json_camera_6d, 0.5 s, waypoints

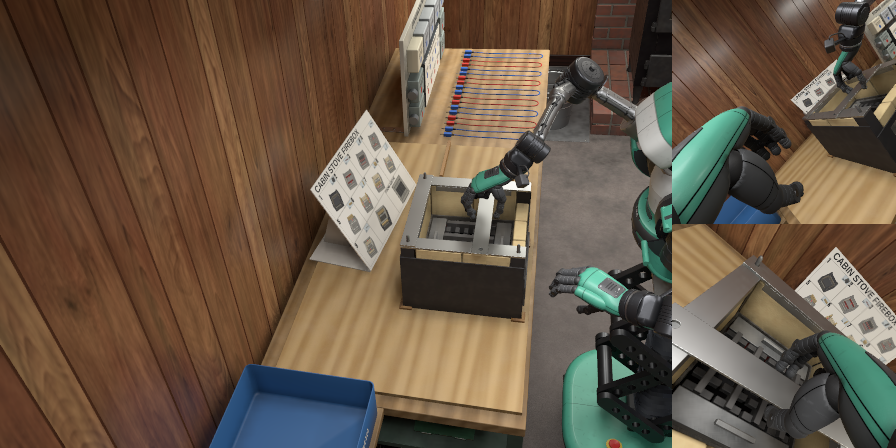R 376 -28 1749, 11 77 63, -97 -7 25, 43, tips 15 18 124, 24 75 126, 6 76 125, -10 40 66, -21 39 60. L 468 143 1363, -28 38 88, 59 79 -15, 42, tips 15 -18 125, 22 -75 126, 4 -75 125, -13 -76 122, -28 -77 109. Base. Camera 1360, -11 -77 -63
{"right": {"position": [0.376, -0.028, 1.749], "rotation": [-0.237, 0.638, -0.733, -0.965, -0.069, 0.252], "gripper": 0.043, "thumb": [0.015, 0.018, 0.124], "index": [0.024, 0.075, 0.126], "middle": [0.006, 0.076, 0.125], "ring": [-0.010, 0.040, 0.066], "little": [-0.021, 0.039, 0.060]}, "left": {"position": [0.468, 0.143, 1.363], "rotation": [0.754, -0.480, 0.449, 0.593, 0.791, -0.149], "gripper": 0.042, "thumb": [0.015, -0.018, 0.125], "index": [0.022, -0.075, 0.126], "middle": [0.004, -0.075, 0.125], "ring": [-0.013, -0.076, 0.122], "little": [-0.028, -0.077, 0.109]}, "base": [0.000, 0.000, 0.000]}

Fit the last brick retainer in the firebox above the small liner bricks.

{"right": {"position": [0.376, -0.027, 1.748], "rotation": [-0.237, 0.638, -0.733, -0.965, -0.069, 0.252], "gripper": 0.035, "thumb": [0.015, 0.021, 0.124], "index": [0.024, 0.070, 0.126], "middle": [0.006, 0.068, 0.126], "ring": [-0.011, 0.040, 0.066], "little": [-0.021, 0.039, 0.061]}, "left": {"position": [0.468, 0.143, 1.362], "rotation": [0.754, -0.480, 0.449, 0.593, 0.791, -0.149], "gripper": 0.042, "thumb": [0.015, -0.018, 0.125], "index": [0.021, -0.075, 0.126], "middle": [0.004, -0.075, 0.125], "ring": [-0.013, -0.075, 0.122], "little": [-0.028, -0.077, 0.109]}, "base": [0.000, 0.000, 0.000]}
